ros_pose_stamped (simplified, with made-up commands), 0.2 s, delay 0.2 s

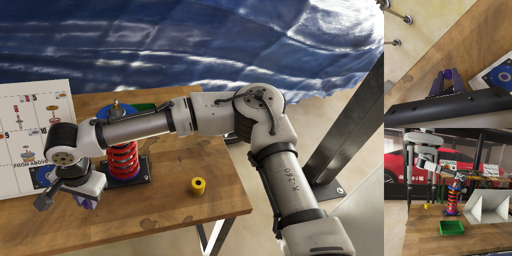R 695 238 810, -1 1 -100, 62 79 0, 20. Camera 320 185 1446, 60 -34 -73, -40 -91 10
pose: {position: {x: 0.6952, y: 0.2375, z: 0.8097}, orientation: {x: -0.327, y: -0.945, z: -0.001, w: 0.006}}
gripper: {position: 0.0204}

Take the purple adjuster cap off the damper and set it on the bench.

pose: {position: {x: 0.6947, y: 0.2382, z: 0.7602}, orientation: {x: -0.335, y: -0.942, z: -0.003, w: 0.004}}
gripper: {position: 0.0115}
